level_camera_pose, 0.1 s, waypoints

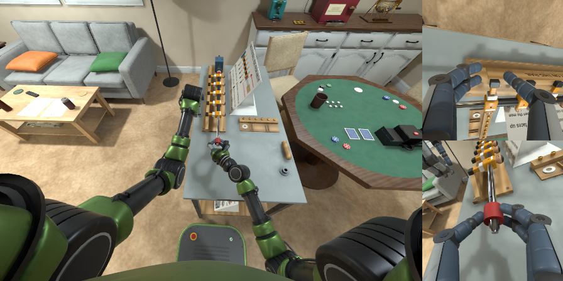R 36 673 455, -6 42 91, 97 26 -5, 23, tips 0 -20 145, 12 19 146, -12 20 147. L -77 629 651, 2 98 19, -3 -19 98, 34, tips 0 26 146, 12 -25 146, -12 -25 147. Base. Camera 1543, 0 82 57, 100 0 0
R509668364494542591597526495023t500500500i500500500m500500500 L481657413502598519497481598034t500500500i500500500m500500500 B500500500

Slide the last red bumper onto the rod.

R509668364494541591597526495026t500498500i500502500m500503500 L481657413502598518498482598040t500503500i500497500m500497500
